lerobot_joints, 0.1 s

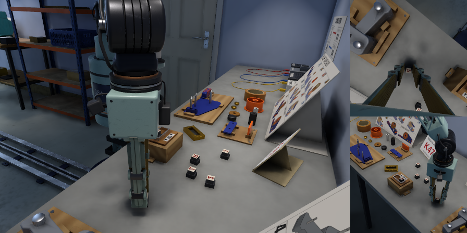R joints -43 49 99 0 32 -74, 615 551 858, 0 0 -100, -89 -46 0, 30. Torso joints 156. Camera 934 782 1217, -82 -39 -41, -45 89 4
{"j1.pos": -43.3, "j2.pos": 49.2, "j3.pos": 99.4, "j4.pos": 0.1, "j5.pos": 31.5, "j6.pos": -74.4, "grip.pos": 17, "t1.pos": 156.5}

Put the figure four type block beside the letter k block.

{"j1.pos": -43.3, "j2.pos": 49.2, "j3.pos": 99.5, "j4.pos": 0.1, "j5.pos": 31.4, "j6.pos": -74.4, "grip.pos": 0, "t1.pos": 156.5}
